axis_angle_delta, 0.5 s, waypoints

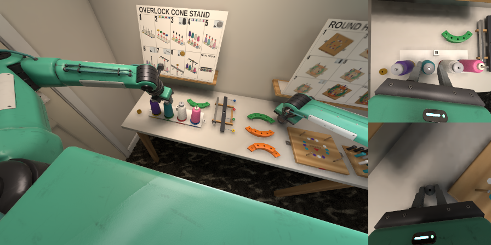R 688 -411 19, 35 -31 -89, -65 -76 1, 28. L 551 231 140, 45 -8 -89, -17 -98 1, 42. Base. Camera 125 20 586, 56 16 -81, 27 -96 0

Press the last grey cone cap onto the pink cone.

right position: -0.9 1.6 3.9; rotation: 0.07 -0.06 1.00 1.5; gripper: 0.0
left position: 0.7 1.2 3.2; rotation: -0.06 -0.25 0.97 4.5
base: 0.0 0.0 0.0
